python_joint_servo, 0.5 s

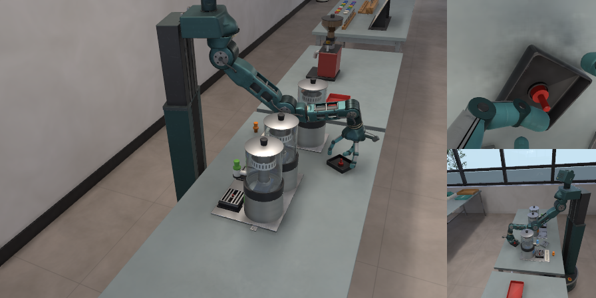R joints 4 43 58 19 -83 133, 610 -27 32, -17 -17 -97, -70 -67 24, 92, tips 0 19 127, 62 36 153, -63 36 153. Torso joints 611. Base. Camera 382 -1516 1008, -18 83 -54, 98 18 -5
arm.servo_j([0.068, 0.750, 1.005, 0.331, -1.443, 2.324])
arm.gripper.move(0.092)
arm.move_thumb(0.000, 0.019, 0.127)
arm.move_index(0.062, 0.036, 0.153)
arm.move_middle(-0.063, 0.036, 0.153)
torso.move(0.611)
base.move(0.000, 0.000, 0.000)

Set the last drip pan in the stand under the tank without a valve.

arm.servo_j([0.068, 0.746, 0.949, 0.335, -1.384, 2.303])
arm.gripper.move(0.093)
arm.move_thumb(0.000, 0.019, 0.125)
arm.move_index(0.063, 0.036, 0.153)
arm.move_middle(-0.063, 0.037, 0.153)
